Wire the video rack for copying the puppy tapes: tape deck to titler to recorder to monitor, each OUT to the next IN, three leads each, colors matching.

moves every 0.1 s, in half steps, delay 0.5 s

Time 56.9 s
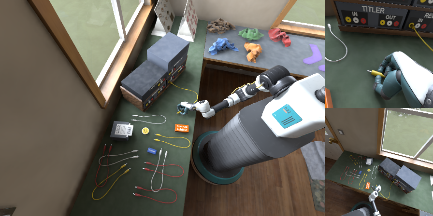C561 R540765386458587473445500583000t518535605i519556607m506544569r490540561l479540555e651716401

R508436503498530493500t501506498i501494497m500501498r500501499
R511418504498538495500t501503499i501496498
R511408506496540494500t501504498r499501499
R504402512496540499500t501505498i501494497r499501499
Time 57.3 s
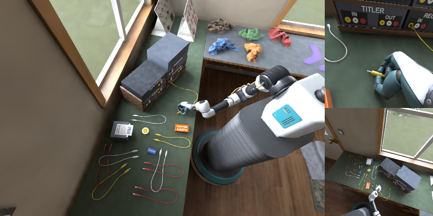C561 R541764386458587474447500585000t518535606i519556608m506544565r490541558l479541553e651716400

R492400523497540503500t500506497i501493496
R475414534502542507500t501507497
R456438542504540506500t501508496i502492495
R444470544508540503500t501509496i502491495
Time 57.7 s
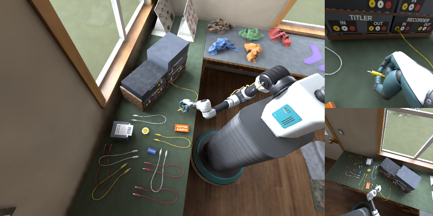C561 R542753387457588482465502594001t518534606i519556608m506545563r490542557l478542551e649718397

R440494544506540500500t501506497i501494496
R442510539505542498500t501503499i500496498
R445518536505542498500
R451524531503540497500t501505498i501495497
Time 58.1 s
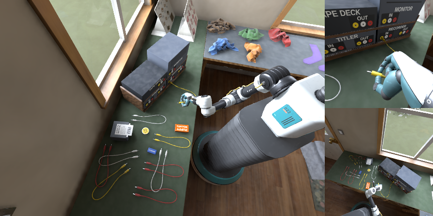C561 R540736393451587493491503600001t517535606i519556608m506545563r490542556l478542551e639718396

R455530531504540495500t501504498i501496498
R455536531504540495500
R455544531502540494500t501505497i501495497
R458548530499538496500t500506497i501494496
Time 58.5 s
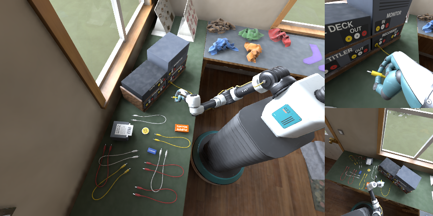C561 R528735402452587509518500598001t518534606i519556608m506545563r490542556l478542551e623717394

R463546527497532497500t500507497i501493496
R470538523496524501500i502492496
R479528518495516502500t502508496
R488516511494510504500t502509496i502491495
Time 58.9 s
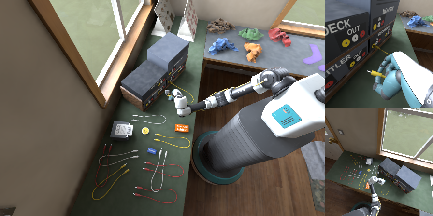C561 R519742409459588523543497590001t518534606i519556608m506545563r490542556l478542551e608714387

Rt501508497i500492496
Rt501505498i499495497r500501499l500500499
Rt501504498i499496498r500501500
hold
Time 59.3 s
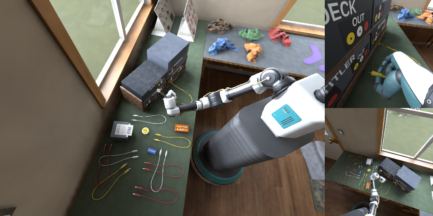C561 R512751414465589529560498580001t517535606i519556608m506545563r490542556l478542551e595707381

Rl501500501
hold
R504496499
R506494500
